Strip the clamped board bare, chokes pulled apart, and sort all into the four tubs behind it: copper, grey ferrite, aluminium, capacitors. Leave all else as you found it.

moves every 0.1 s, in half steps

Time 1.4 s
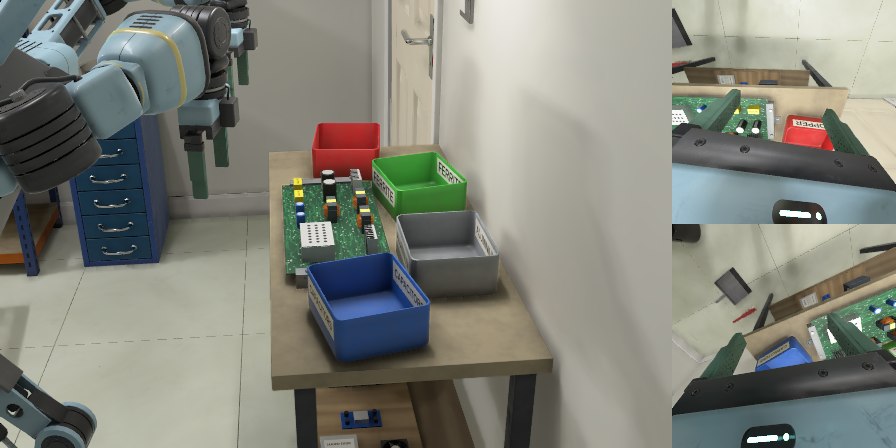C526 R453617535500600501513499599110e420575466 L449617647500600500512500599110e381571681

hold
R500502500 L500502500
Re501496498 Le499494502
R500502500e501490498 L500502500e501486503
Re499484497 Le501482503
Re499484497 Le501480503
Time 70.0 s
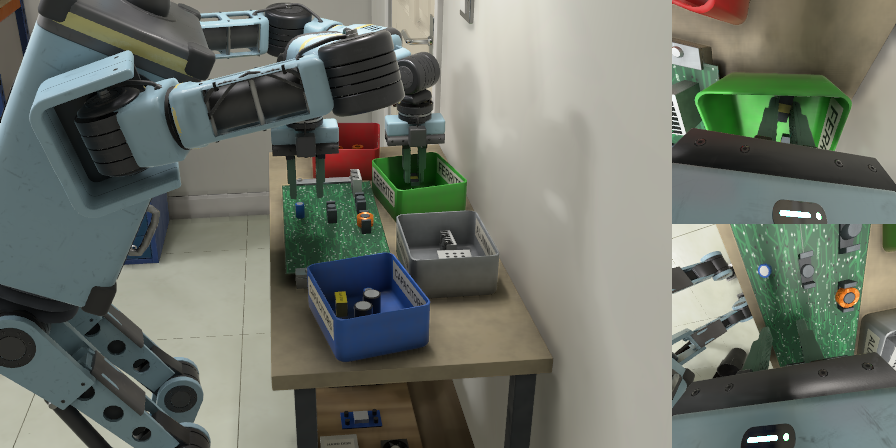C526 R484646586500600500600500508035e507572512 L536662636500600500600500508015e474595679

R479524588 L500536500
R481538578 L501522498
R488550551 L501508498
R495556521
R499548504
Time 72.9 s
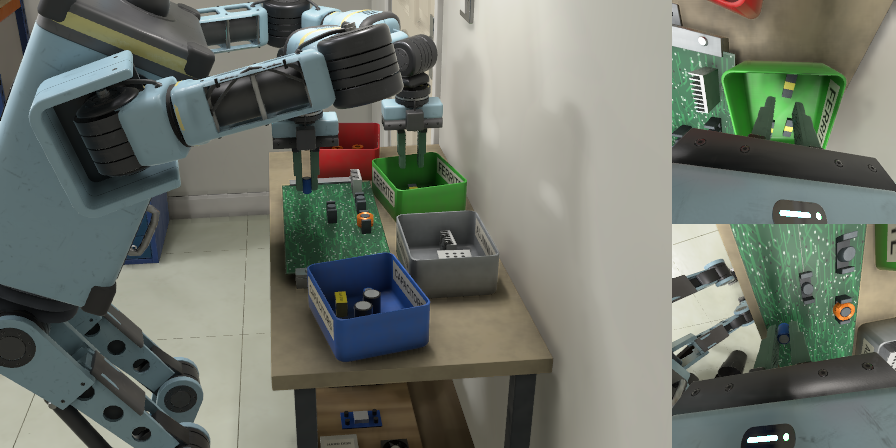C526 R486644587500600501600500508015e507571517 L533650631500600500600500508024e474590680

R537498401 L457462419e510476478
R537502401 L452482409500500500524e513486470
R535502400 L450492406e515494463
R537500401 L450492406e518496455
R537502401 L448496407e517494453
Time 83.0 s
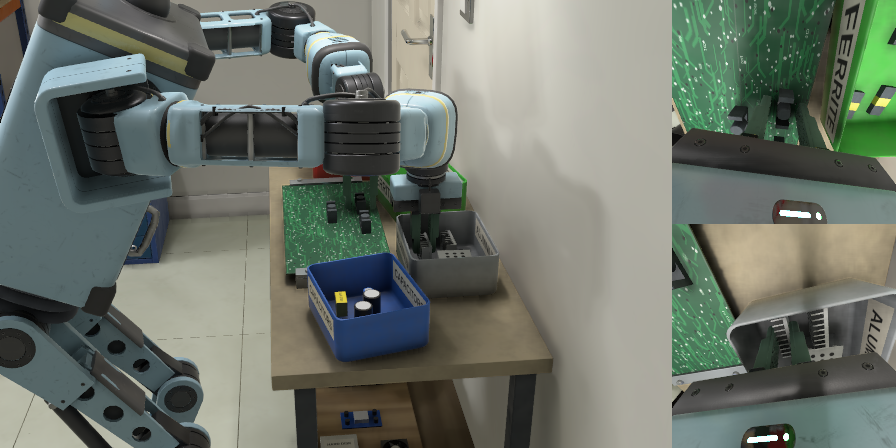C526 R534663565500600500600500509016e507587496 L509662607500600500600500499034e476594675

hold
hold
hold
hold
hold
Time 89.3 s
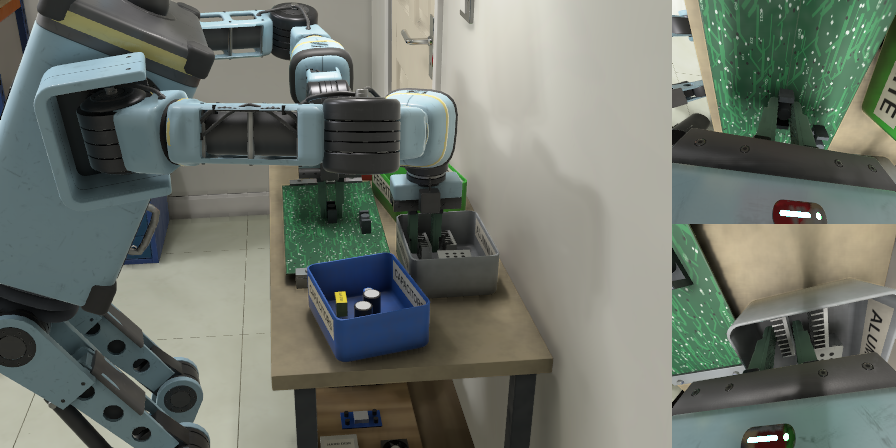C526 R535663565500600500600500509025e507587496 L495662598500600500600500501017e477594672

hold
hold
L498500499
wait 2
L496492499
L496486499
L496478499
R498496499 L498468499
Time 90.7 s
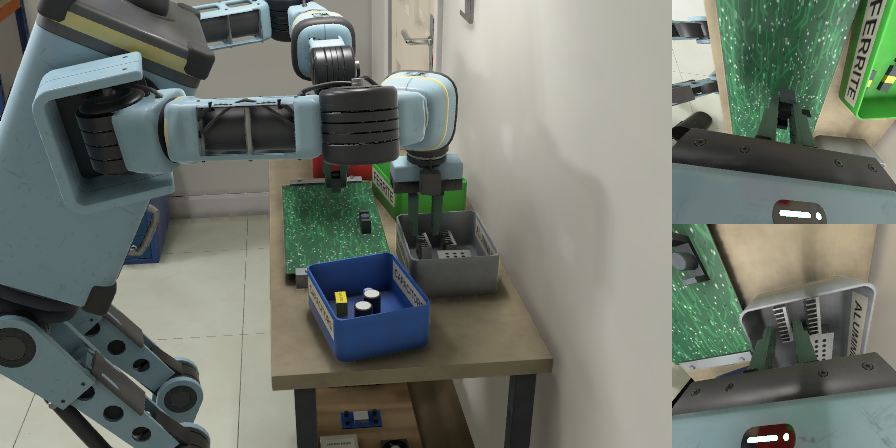C526 R534653565500600500600500510025e506582495 L499646602500600500600500500016e476585675

R468434529500496500500 L561478568500494500500
R451458548500496500500 L566490572500494500500
R438484561500494500510 L568496573500494500500
R431502565500494500500 L568500573e488500523
R433514563500496500500e509494554 L564504571503496499500e489502519
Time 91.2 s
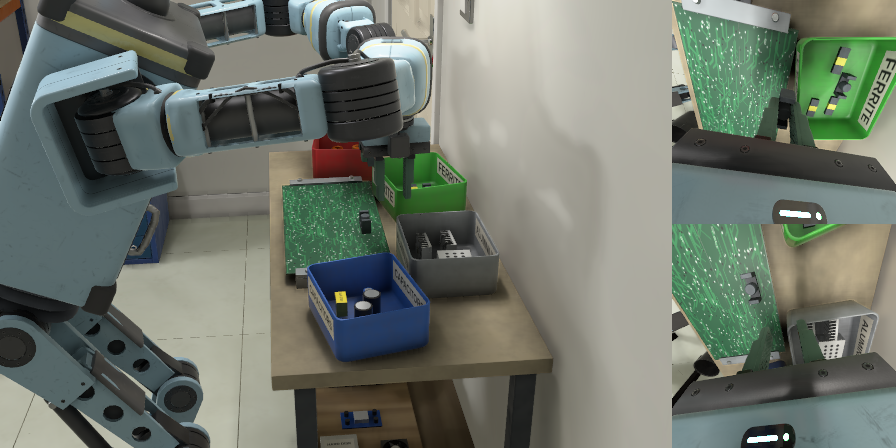C526 R520644578500600500599500515035e507577503 L516643621499600499600501505016e471585684

R440534555500496500500 L558524565503494499500e493514513
R455550543500496500500 L547550553500494500500e498524506
R475562523 L528570529
R492560506 L510576508
R498548499 L499568497
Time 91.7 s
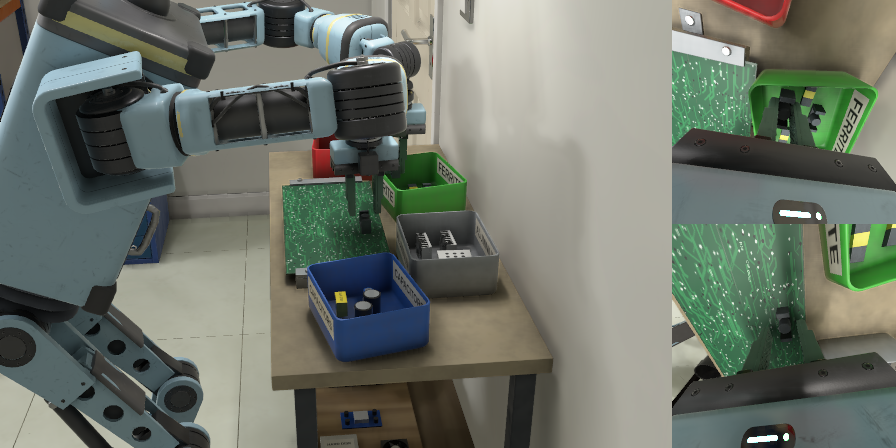C526 R510657587500600500599500517035e509582513 L526657633499600500600501508016e471592685

R500532500500498500500 L498552499501500498500
R502518501 L498532499
L500520500
R501504498
hold
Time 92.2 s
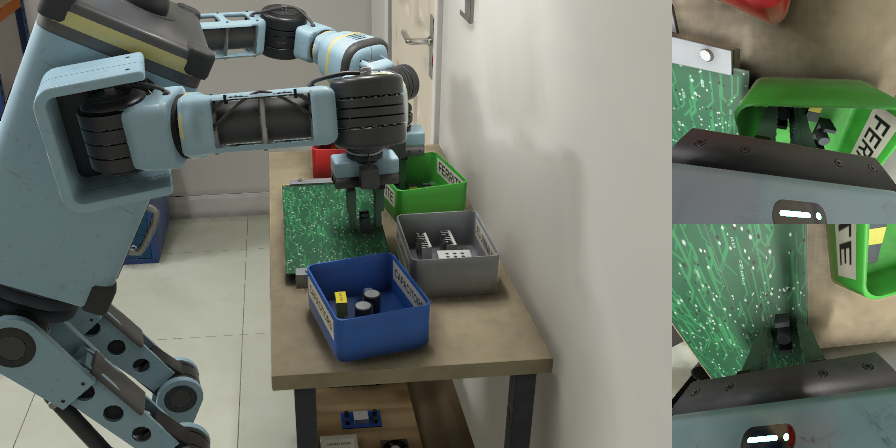C526 R510662587500600500598500518035e510585513 L526666633500600500600500508016e471597684

R498500499 L498500499
R500498500500500500466
L500500500
R500500500
hold
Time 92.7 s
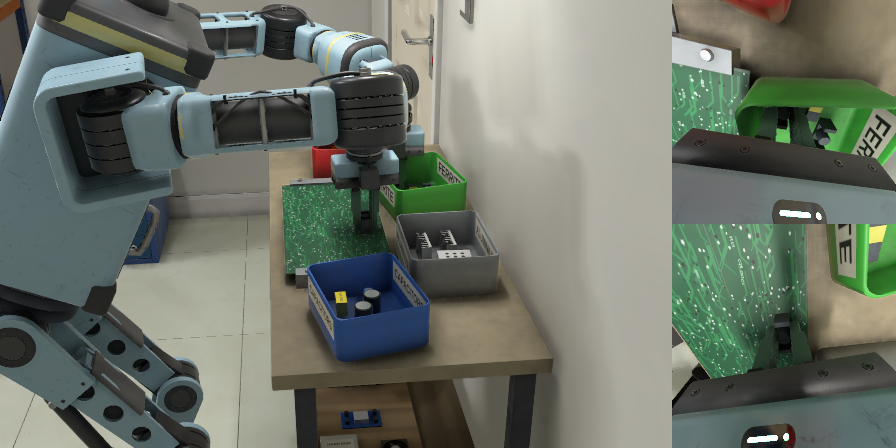C526 R510662587500600500598500517018e510585513 L526666633500600500600500508016e471597684

hold
hold
hold
hold
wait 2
R498494499 L500500500500500500510
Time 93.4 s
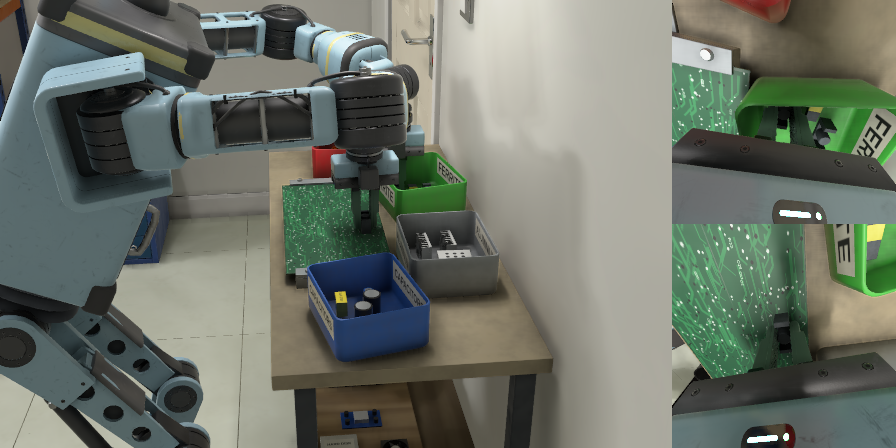C526 R510662587500600500599500516017e510585513 L526666633500600500600500508016e471597684

R498486499 L500498500500500500509
R498478499 L500484500
R497466501 L498466499
R498460499500500500500 L498444499e498466506
R505450504500504500500 L499428504e498456506
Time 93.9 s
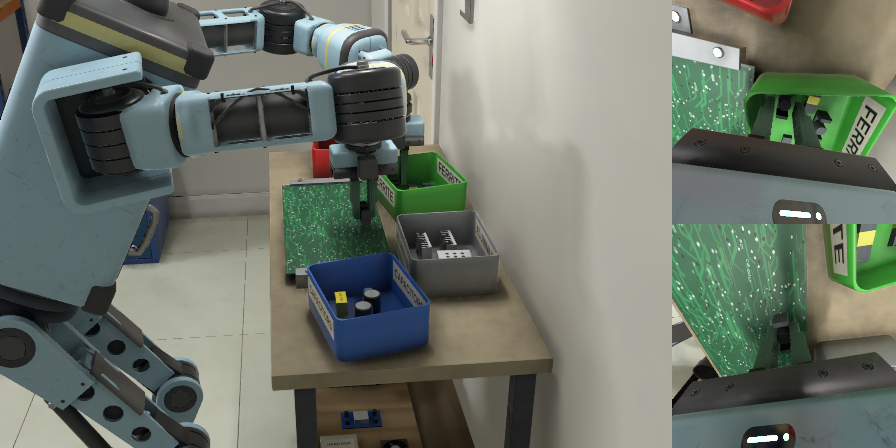C526 R510656587500600500598500518016e509582513 L526659633500600500600500508025e471593685

R517442523500504500500 L490416518
R531444549500504500500 L473418535
R543466570500504500500 L453444560
R551488584500504500500 L440470579
R554504587500504500500 L433488587e428490577
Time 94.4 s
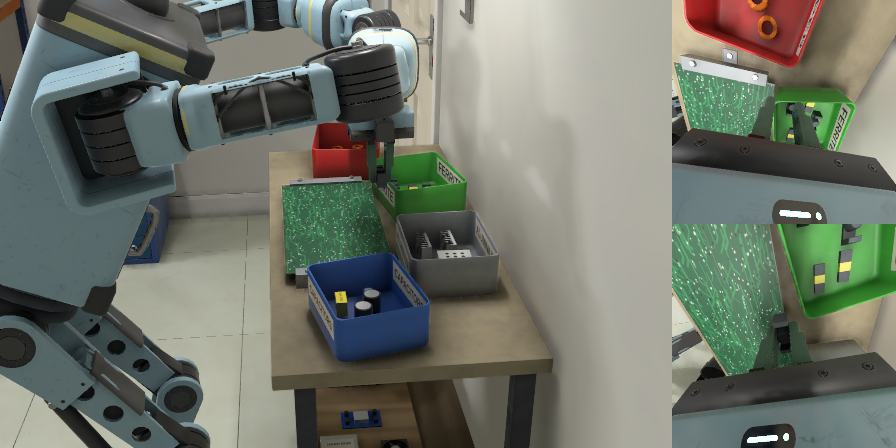C526 R519645601500600500599500514016e509579526 L516642645501600500600499508025e460585698

R554508587501504498500 L431492586
R553518584501504498500 L431494586
R549534577501504498500 L434496585
R535556552501504498500 L439496578
R519572526501504498500 L446498568
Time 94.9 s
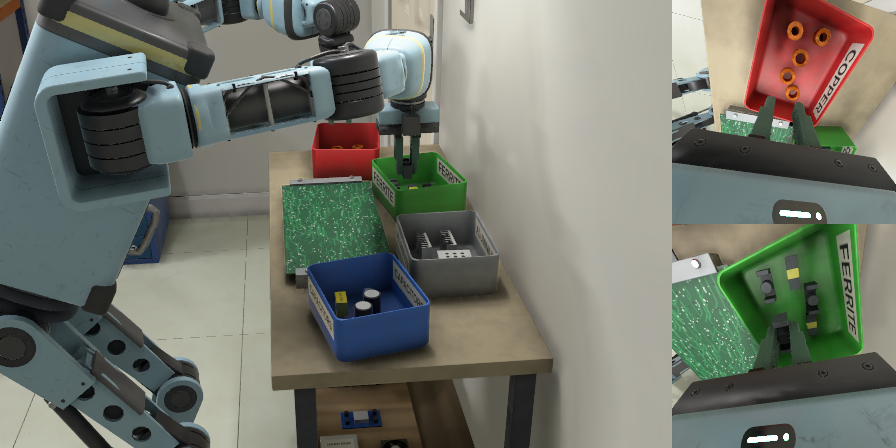C526 R531652622499600499600501510016e503588551 L498640668501600500600499508025e437586715

R508570507 L459500549
R502554501 L473504533
R500536500 L487504519
R500522500
R500510500
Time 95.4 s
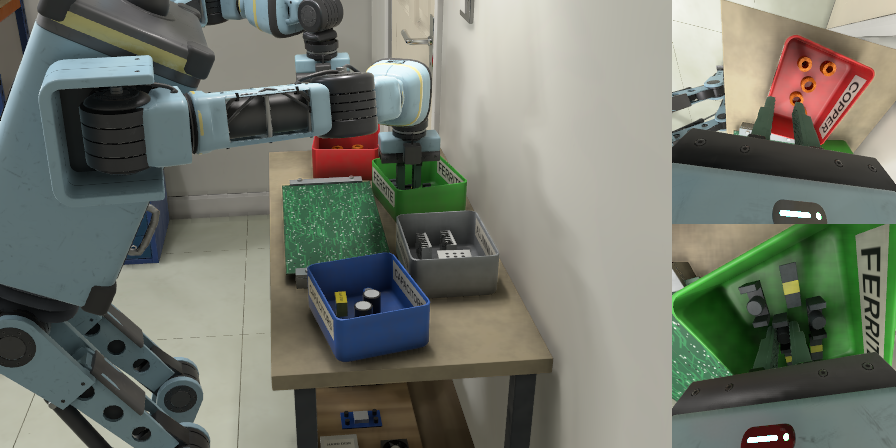C526 R532665623500600500600500509016e502596554 L491640676500600500600500508025e428587720

R500504500500502500500
hold
hold
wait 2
L502500501
hold
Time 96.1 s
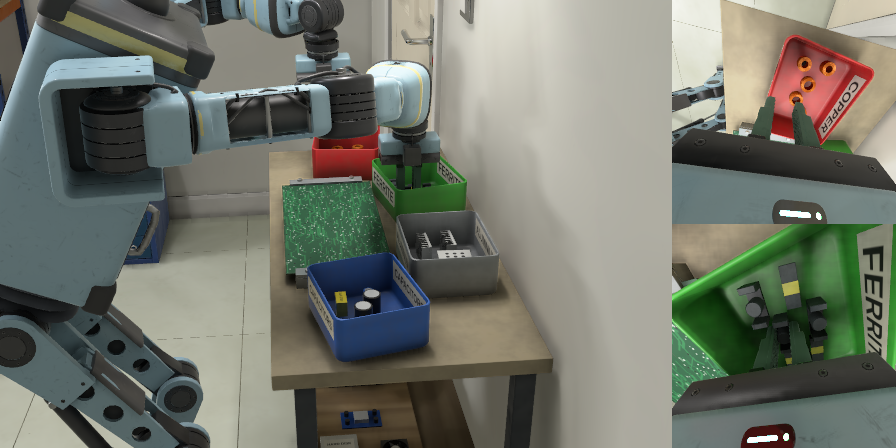C526 R532666623500600500600500508016e502596554 L491640676500600500600500508025e428587720

hold
hold
R500500500500500500510 L500500500500500500540
R500500500500500500509 L500500500500500500540e497492501
L500500500500500500540
L500498500500500500530
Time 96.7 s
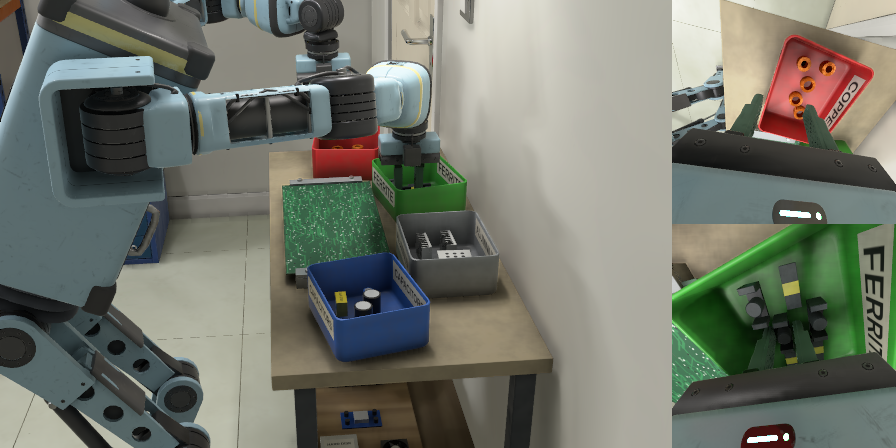C526 R532666623500600500600500508025e502596554 L492640676500600500600500508055e428586720

hold
L500500500
R501492498
R501478498
R500458500
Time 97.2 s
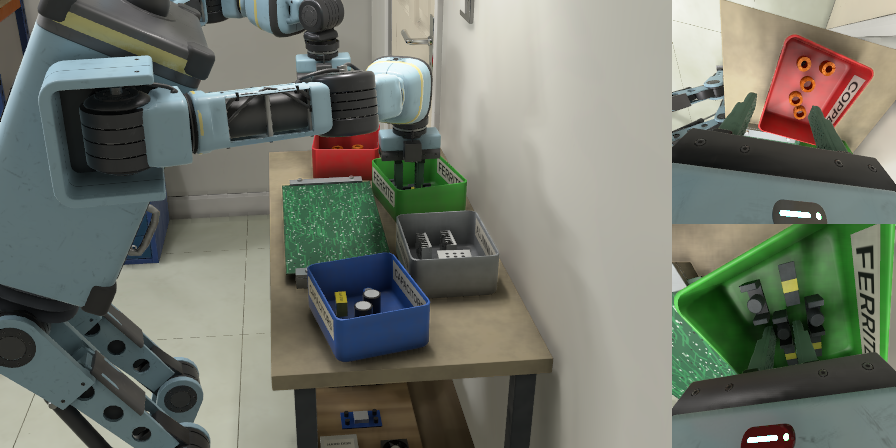C526 R532663623500600500600500508025e502595553 L492640676500600500600500508070e428586720

R499438502
R500420500500500500540
R500406500500500500540
R498398499500500500540e496438499
R494398500500500500527
